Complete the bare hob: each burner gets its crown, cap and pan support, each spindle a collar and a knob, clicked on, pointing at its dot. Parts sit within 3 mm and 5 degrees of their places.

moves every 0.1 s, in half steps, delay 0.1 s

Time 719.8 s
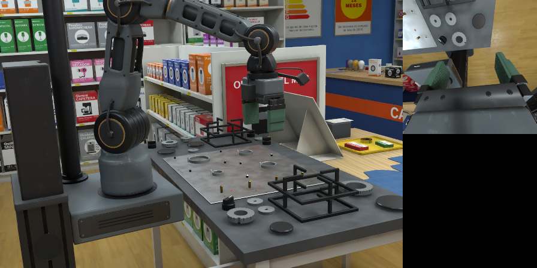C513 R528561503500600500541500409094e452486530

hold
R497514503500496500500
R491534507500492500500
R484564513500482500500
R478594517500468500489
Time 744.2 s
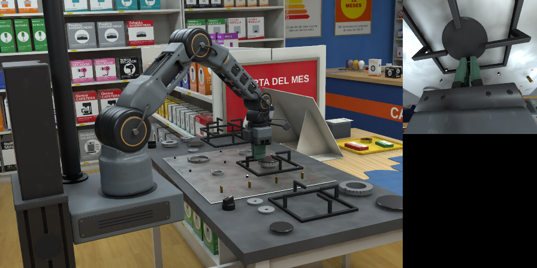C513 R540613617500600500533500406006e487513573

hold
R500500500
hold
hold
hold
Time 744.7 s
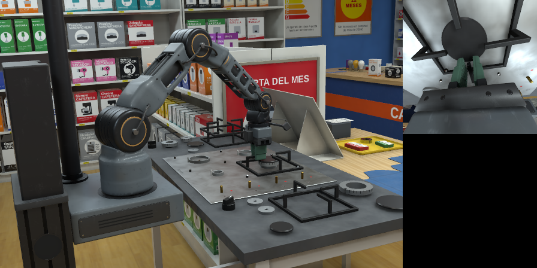C513 R540613617500600500533500406015e487513573

R500496500
R500482500e500482500
R500466500e500464500
R500454500e500454500
R498456499e500456500
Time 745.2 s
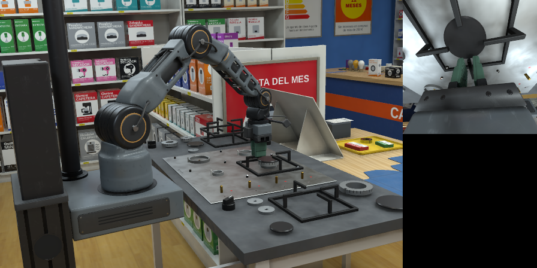C513 R540609617500600500533500406015e487509573

R500466500e500464500
R500482500e502480501
hold
hold
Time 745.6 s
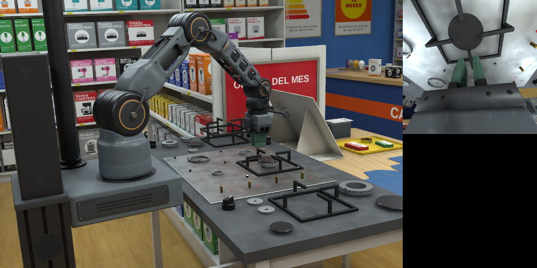C513 R540602617500600500533500406015e487502573

hold
hold
R512488481500496500540
R525476458500490500540
R542462433500482500540
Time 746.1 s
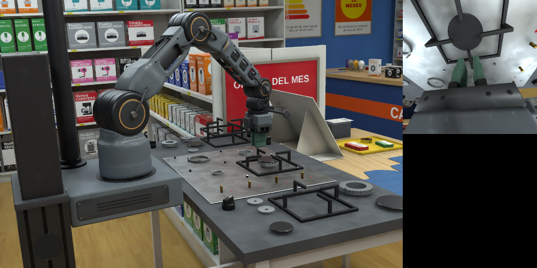C513 R541600614500600500535500406015e488501571

R549456421500474500540
R543460429500478500540
R531472450500488500540
R517486474500494500540
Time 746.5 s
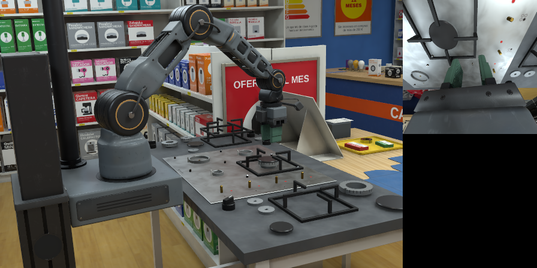C513 R550592600500600500549500413044e489497563

R506496491500498500540
R501500498500500500536
hold
hold
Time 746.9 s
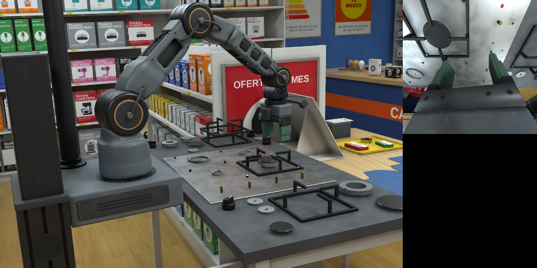C513 R552591598500600501550501413075e489497562

hold
hold
B501500499
B510500492
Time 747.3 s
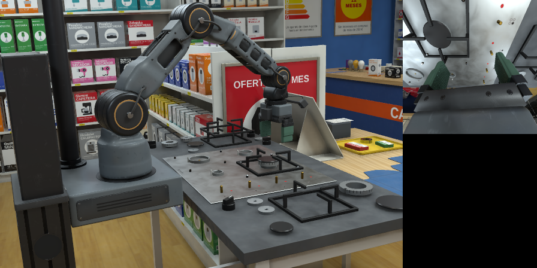C513 R552591598500600501550500413093e489497562

B524500481
B535499472
B536499471
B526499480
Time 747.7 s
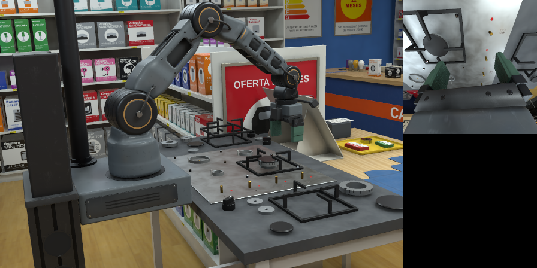C513 R563591595500600501546500411093e499497562

hold
hold
hold
hold
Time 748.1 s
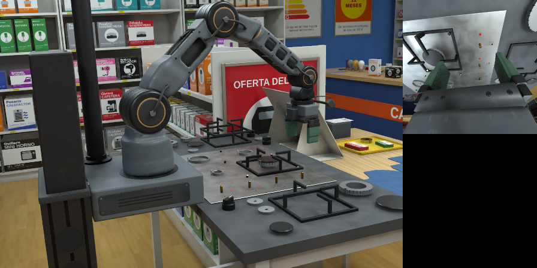C513 R571591593500600501543501410093e506497562

hold
hold
hold
hold
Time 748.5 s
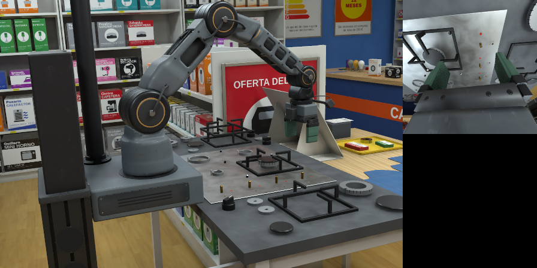C513 R571591593500600501543500410093e506497562

R510508480
R522518455
R539532425
R549540403500502500500
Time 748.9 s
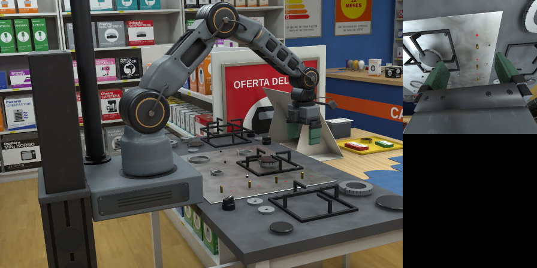C513 R573593589500600501543500410093e507498561

R555546390
R556546387498502499500
R554546388498502499500
R551544395
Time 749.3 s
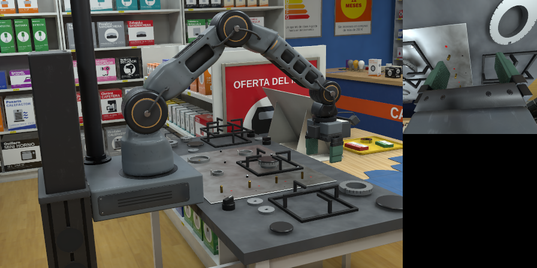C513 R584602567500600500542500409093e516504552

R539534419
R529524445
R515510474
R504504491
